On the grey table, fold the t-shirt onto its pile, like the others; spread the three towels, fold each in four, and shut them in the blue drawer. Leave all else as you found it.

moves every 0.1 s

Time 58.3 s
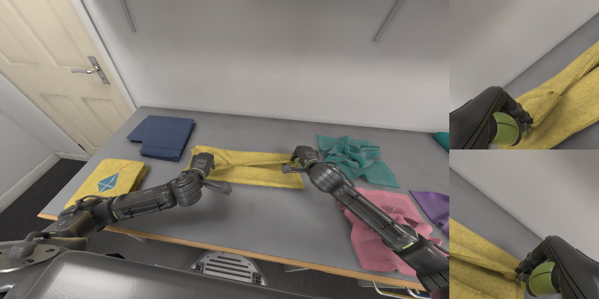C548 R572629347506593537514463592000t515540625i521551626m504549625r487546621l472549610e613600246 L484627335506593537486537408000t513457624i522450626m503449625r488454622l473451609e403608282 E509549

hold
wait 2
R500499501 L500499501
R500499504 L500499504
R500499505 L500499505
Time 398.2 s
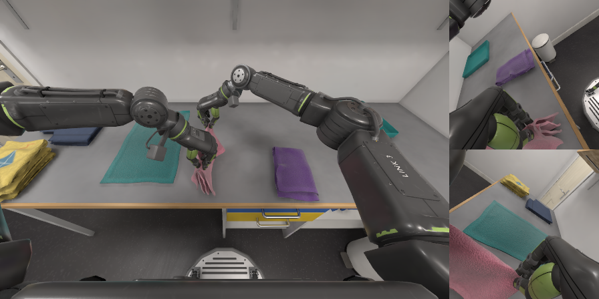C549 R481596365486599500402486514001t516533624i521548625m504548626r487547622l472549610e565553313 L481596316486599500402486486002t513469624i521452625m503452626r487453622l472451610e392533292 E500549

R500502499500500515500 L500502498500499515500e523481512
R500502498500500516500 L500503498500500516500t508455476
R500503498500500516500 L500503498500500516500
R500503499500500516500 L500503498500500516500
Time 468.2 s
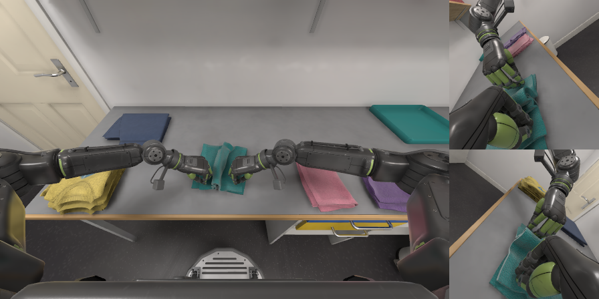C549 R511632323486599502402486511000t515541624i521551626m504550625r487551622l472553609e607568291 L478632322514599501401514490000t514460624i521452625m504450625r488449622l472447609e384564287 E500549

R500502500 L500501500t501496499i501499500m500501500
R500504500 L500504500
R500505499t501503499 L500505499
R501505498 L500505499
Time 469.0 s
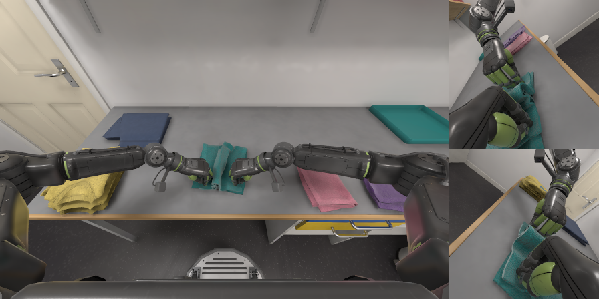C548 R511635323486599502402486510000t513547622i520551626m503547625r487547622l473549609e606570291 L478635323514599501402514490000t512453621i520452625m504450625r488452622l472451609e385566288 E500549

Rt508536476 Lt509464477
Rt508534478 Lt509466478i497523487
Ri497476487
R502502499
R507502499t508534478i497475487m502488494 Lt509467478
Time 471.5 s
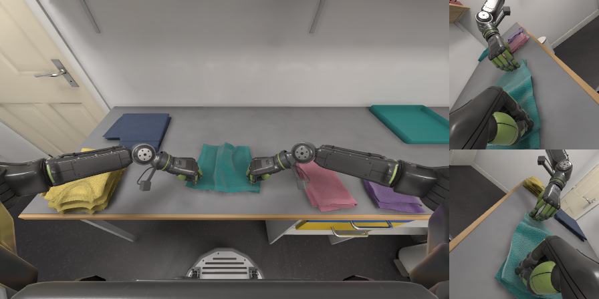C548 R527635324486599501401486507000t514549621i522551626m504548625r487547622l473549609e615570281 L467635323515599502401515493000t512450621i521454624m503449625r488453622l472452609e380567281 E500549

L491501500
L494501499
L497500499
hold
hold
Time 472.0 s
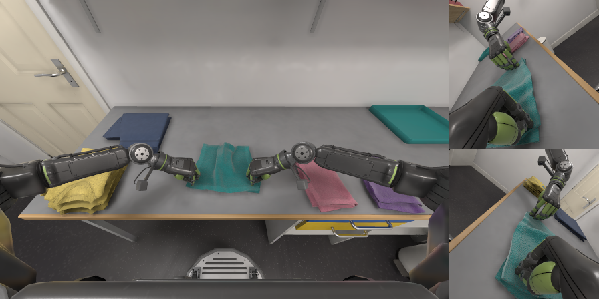C548 R527635324486599501401486507000t514549621i522551626m504548625r487547622l473549609e615570281 L465635323515599501401515493000t512450621i521454624m503449625r488453622l472452609e379567280 E500549

L499501499
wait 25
R503498499500501500500e501496500 L499496499
R503493499 L499491499500499501500e499492501
R501489500500502500500 L500488500
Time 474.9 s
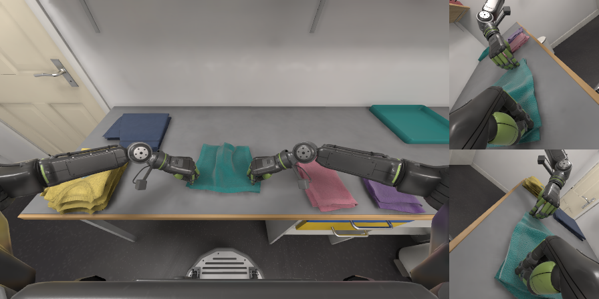C549 R528634324486599501401486508000t514549622i521551626m504547625r487547622l473549609e616568280 L465634323514599501401514492000t512450621i521454624m503449625r488453622l472452609e378565279 E500549

R500487500500502500500t507535477m502487493 L501487500500498500500
R500488502500502500500 L501488502
R499489506500502500500 L501489506500498500500
R497490517500502500500 L505490517500498500500t507477487i498515492m502510495r500498500l500499500
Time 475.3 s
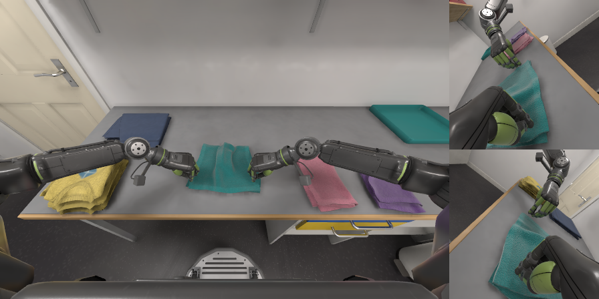C548 R528629325486599501402486511000t513549622i521551626m503547625r487547622l473549609e616566280 L465629325514599502402514489000t512450621i521454624m503449625r488453622l472452609e378563280 E500549

R495491529500502500500t502493503i499500500m501503500r500504500l500504500 L508491530500498500500t505482490i498510495m502508497r500496500l500496500
R493492539t501492502i500501500e481500523 L511493540t504487493i500507497m501506498
R493494544500501500500t500493501i501500500m500504500e477501525 L513494545500498500500t503492495i501505498m501505498r500498500
R493497545t500501499i501495499m500501500e474504525 L513497545t502496497i501502499m500504498
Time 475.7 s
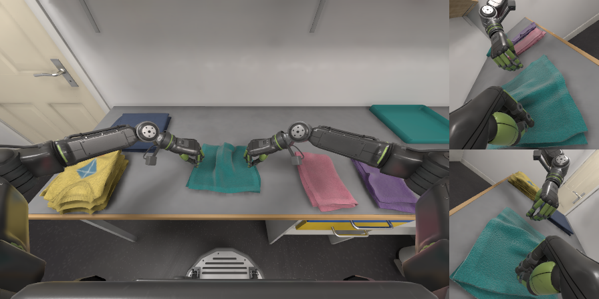C549 R525626341486599501402486513000t514544623i522552626m504549625r487550622l473553609e608567289 L470626341513599501402514487000t513451621i523454624m503448626r488449622l472448609e387564290 E500549

R493501543501501500500t500506497i500495498m500499499e472506524 L512500544t500504500i500497501m500501500
R494505542501501500500t500502499i500499500m500499500e469508523 L511506542t500505501i500496501
R494508540 L510508540t500504501
R496510530 L507510530
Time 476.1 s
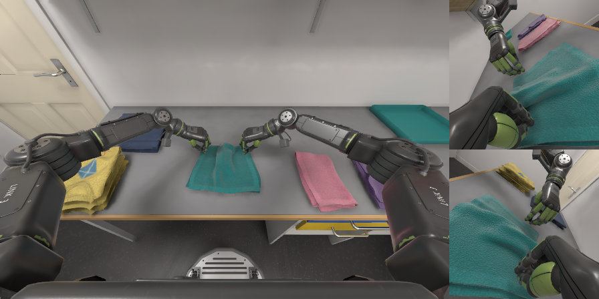C549 R523629360486599501402486514000t514544622i523552626m503550626r487551622l473553609e595570299 L475629360513599501402514487000t512454621i523452625m503449626r488449622l472448609e401568300 E500549

R498509518 L504509518i501498501
R499508507 L502507507
R499506501 L501506501
R500506500 L500506500
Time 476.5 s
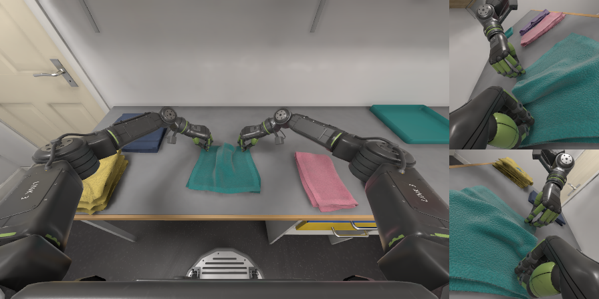C549 R522633365486599502402486514000t514544622i523552626m503550626r487551622l473553609e590573301 L476633365513599502402514486000t513455621i524450626m503449626r488449622l472448609e407571303 E500549

R500506500i499498499 L500506500
R500505499t502517493i498487495m501491497r500496500l500496500 L500506500i499504499r500504500l500502500e503502500
R500504499t505531483i497479490m501487494 L500504499t502486494i497512495m501504497l500503500e503501501
Rt507539475i496475486m502485492 L500501499t505471485i496520491m501509495e502502500
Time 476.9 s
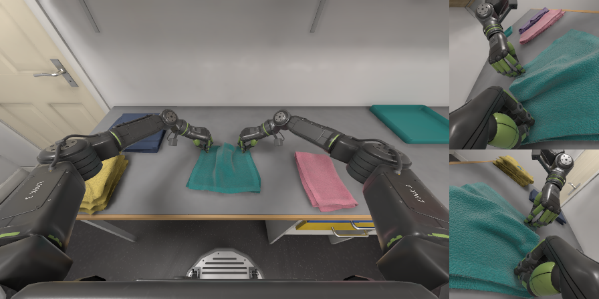C549 R522635366486599502402486514000t514547622i523549625m505549626r487548622l473550609e589574302 L476635366513599502402514486000t513454621i524452625m503450625r487452622l472449609e408572303 E500549

Rt507536476i495477487 Lt507464478i495523488m502511494e502501501
R500502498i497476487 Lt507468479
Rt508536477i497477487 Li498521488
Lt508470480
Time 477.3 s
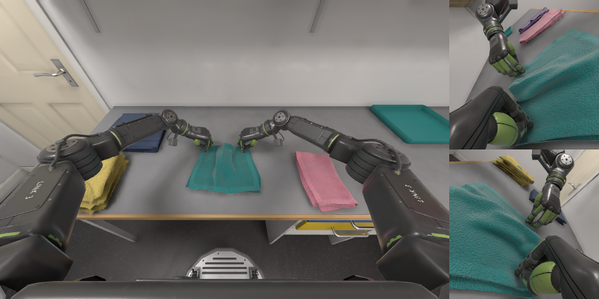C549 R522635366486599502402486514000t513549621i521547625m503549626r487547622l473549609e589574302 L476635366513599502402514486000t512449620i520456624m502449625r488453622l472451609e408572303 E500549

Lm503512493
Lt508470480i497521488
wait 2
R503501499 L497500499t508470480
R506501499 L492500499
R509501499 L488500498
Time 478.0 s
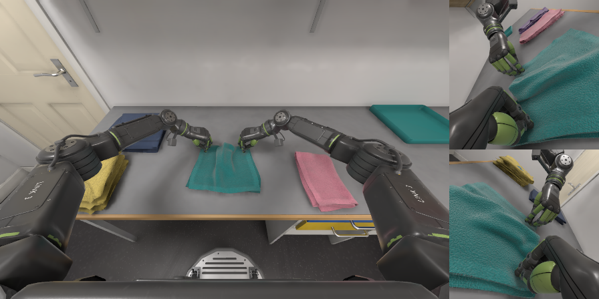C549 R522635366486599502402486514000t513550622i521548625m503549626r487547622l473549609e589574301 L475635366513599502402514486000t513448620i521455624m502449625r488453622l472451609e407572303 E500549

R510501498 L487500498
R511501498 L487500498
R511502498 L487500499
R509502498 L488500499
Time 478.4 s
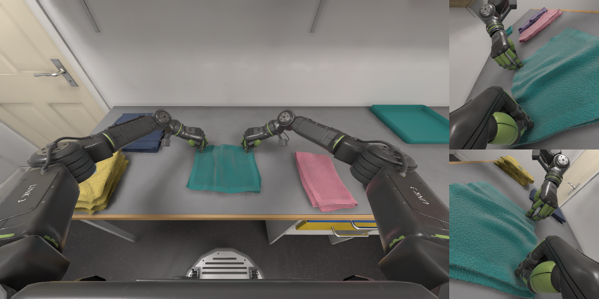C549 R526635366486599502402485514000t513550621i521548625m503549626r487547622l473549609e591574300 L470635366514599502402514486000t513448620i521456624m502449625r488453622l472451609e404572301 E500549

R508501498 L490500499
R507501498 L492500499
R506502499 L494500499
R504501499
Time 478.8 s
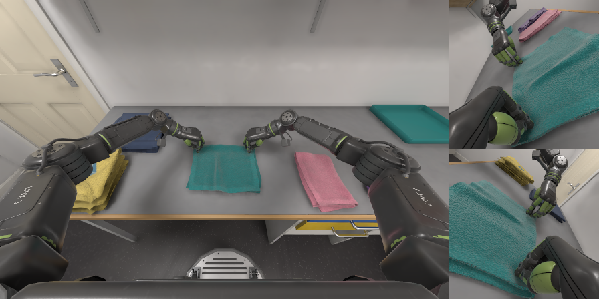C549 R528635366486599502402485513000t513550621i521548625m503549626r487547622l473549609e592575300 L466635366514599502402514486000t513447619i521456624m502449625r488453622l472451609e402572300 E500549

L499499499
R501497499e499494503 L500495499
R501492498499500498500e500490503 L500490498500500501500
R500485498 L501484498500500502500i497520488
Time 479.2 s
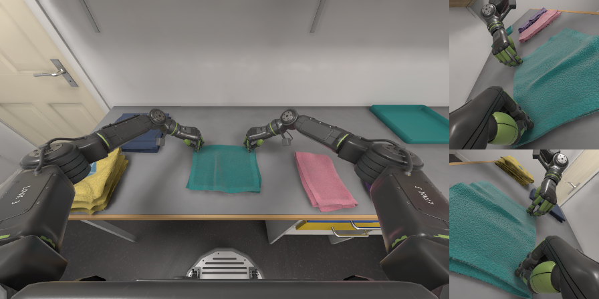C549 R529634365487599502402487514000t513550621i521548625m503549626r487547622l473549609e593572300 L466634365513599502402513486000t513447619i521456623m502449625r488453622l472451609e402571300 E500549

R498480498500500498500 L502479498e498486502
R498477499 L502478497500500501500e497485501
R498478499500500499500 L501478497500500501500
R499484499 L501484498i498517490r500496500l500497500
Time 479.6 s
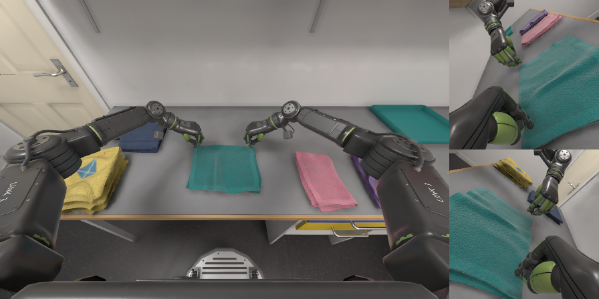C549 R528625365489599502402489514000t513550621i521548625m503549626r487547622l473549609e594568300 L466625365511599502402511486000t513447619i521456623m502449625r488453622l472451609e400565300 E500549

R499492499t502495502i499501500m501500499r500504500l500504500 L500492499t506477486i499513493m503510495
Rt501494502i500502501m500501500 Lt504484491i499510496m502508496
Rt501495500i501501500 Lt502492495i502505498m502507497
Rt501500499i501496499m500499499 Lt501500499i504501500m501505498
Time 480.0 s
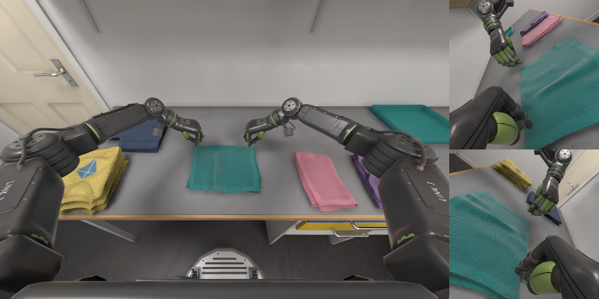C549 R528623365489599501402489514000t513547622i522552626m503551626r487550622l473553609e594567300 L466623365511599502402511486000t512447619i520454624m502447626r488449622l472448609e400564300 E500549

Rt500497500i500498500m500500499 Lt500508501i504497501m502503499
Rt500498501i500499500 Li501496502m500502500
R500499499t500494501i500502501m499504501r500504500l499503501 L501498492t497511501i501493502m500498500r500496501l500496501
R499499501500500499500t500482503i501515503m499512502r500513501l498510502 L502497481t497523503i502481504m500489501r499486502l498485503
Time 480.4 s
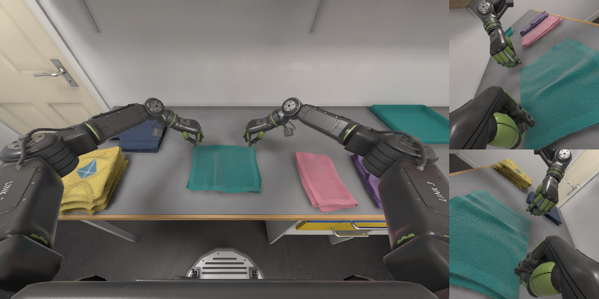C549 R528623365489599501402489514000t513546622i523551626m503551626r487551622l472554609e594567300 L467623363511599502402511486000t513451619i524453624m503449625r488448622l472447609e399564299 E500549

R496498502t500469502i502527502m499528503r500522501l500521501 L503497474500500501500t497537503i502466505m499472501r500475501l499474502
R495497502t500471500i500528500m500526500r500523500l500523500 L504497471t499536502i503467504m500475500r500474499l501473499
R494498502500500499500t501482499m501516498r500515499l501516499 L505497470t501522500i501477501m501484499l502482498e486493490
R493498502i498509498m501507498r500510499l501510499 L505498469499500501500i499488499m501489499r500489499l502489498
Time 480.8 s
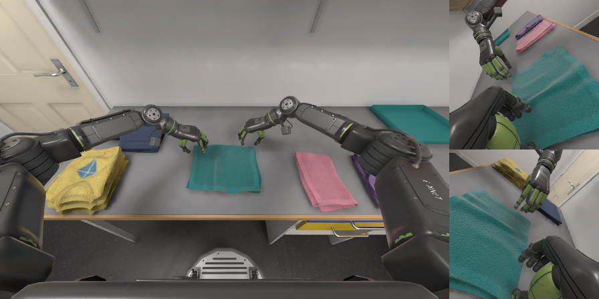C549 R526623367491600501401491514049t513515623i523578627m503579627r487576622l472577610e592566302 L468622352510600502401510486052t511489622i526422630m503422626r487421622l472418610e391562294 E500549

R492499502i498503499l501506499 L506498469t502503501i498490498
R491499502500500499500i499500499 L508498469500500501500i497491498
R489499502t501500501 L509499471500500501500t501500501i498493498
R488498501500500499500t501501501i499499499m501499499 L509499473t501500501i499494498
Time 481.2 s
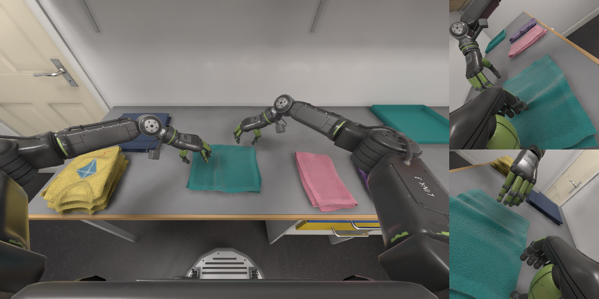C549 R522623368492600501401492514053t514512623i522581626m503581626r487581622l473583609e588566304 L471622339508600502401508486061t513492623i522417629m503415625r487416622l473413609e387559290 E500549

R486499501500500499500 L511499476499500501500i500495498
R484499501500500499500 L513500479i500495497e501493502
R480501501500500498500 L518502482500500501500t501499500
R476502500e481497508 L524503484500500502500t501499501i499498497
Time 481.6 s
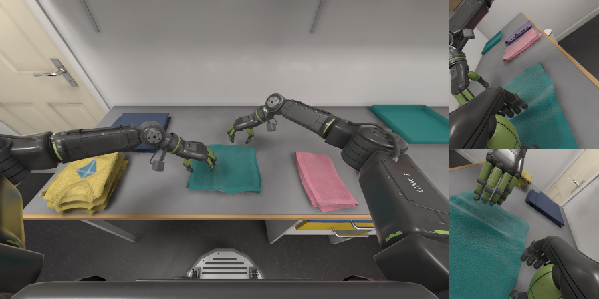C549 R515623369494600500401494514052t515513624i521580625m504580625r487581622l473583609e582566307 L477622329507600501401507486063t514492623i522414627m503415625r487416622l473413609e387557291 E500549

R473504499500500498500 L530504486i499502498
R472505499 L532506487500500502500
R474506499500500499500 L529508489t501500500
R478506499500500498500 L525507492500500501500
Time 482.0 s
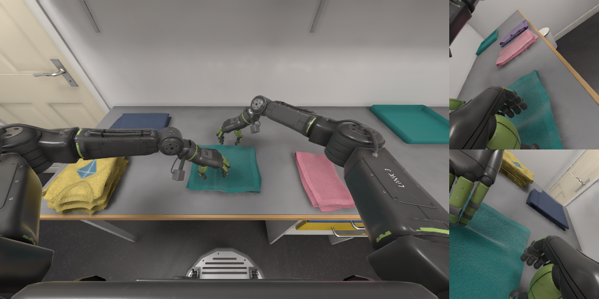C549 R503626369497600500401497514051t515513624i521580625m504580625r487581622l473583609e573566310 L490625324504600501401504486061t515491624i521416626m503415625r487416622l473413609e395557298 E500549

R484506498 L519507494
R490506498 L513507496500500501500
R495506499 L507507498
R497506499 L503506499
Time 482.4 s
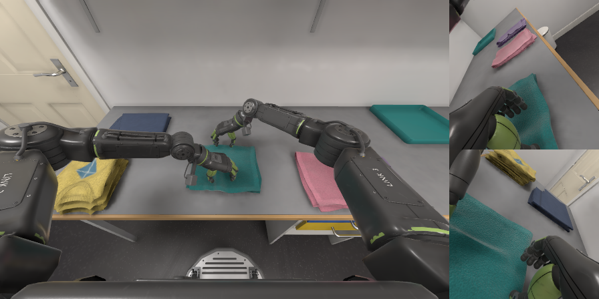C549 R498629369498600500401498514051t515513624i521580625m504580625r487581622l473583609e568568311 L496629323502600501401502486061t515491624i521416625m503415625r487416622l473413609e401558301 E500549

R498505499 L502506499
R499505499500500499500 L501506499
R500504499 L500504499
hold
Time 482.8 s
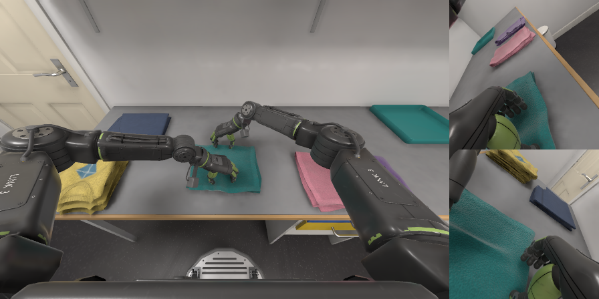C549 R497632369499600500401499514051t515513624i521580625m504580625r487581622l473583609e566569311 L496632323502600501401502486061t515491624i521416625m503415625r487416622l473413609e401560302 E500549

hold
L501499499
R501501499 L501501499
R501504499 L501504499
R500505499 L500506499
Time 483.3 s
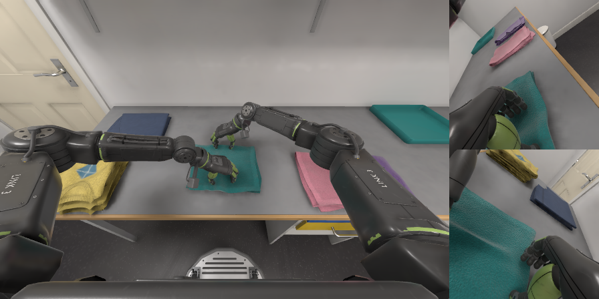C549 R497633369499600500401499514051t515513624i521580625m504580625r487581622l473583609e566570311 L496633323502600501401503486061t515491624i521416625m503415625r487416622l473413609e402561302 E500549

R500505499 L500506499
R500505499 L500505499
R500504498 L500505499
R500503498m500501500 L500504499m501500500
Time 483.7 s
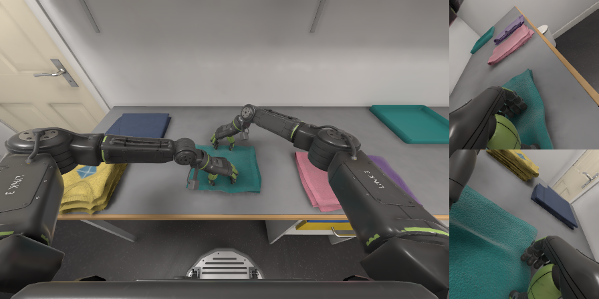C549 R497635370499600500401499514052t515513624i521580625m504580625r487581622l473583609e565571311 L496635323503600501401503486061t515491624i521416625m503415625r487416622l473413609e402562302 E500549

R501503499500500500500
hold
Lt499500501
hold
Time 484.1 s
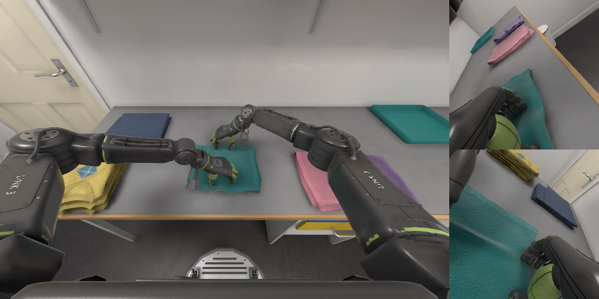C548 R497635370499600500401499514052t515513624i521580625m504580625r487581622l473583609e565571311 L496635323502600501401502486061t516491624i521416625m504415625r487416622l473413609e402562302 E500549

Rt500500501i500501501m500501501
Rt500505501i500495501m500496501r500495500l500496500 Lt499496500i500505500m500505500r500505500l500504500
Rt500505500i500495500m500495500
Ri500494500m500495500r500495500l500496500 Li500505500m500505500r500505500l500504500
Rt500505499i500494499m500494499r500495500l500496500 Li500505500m500505500r500505500l500504500
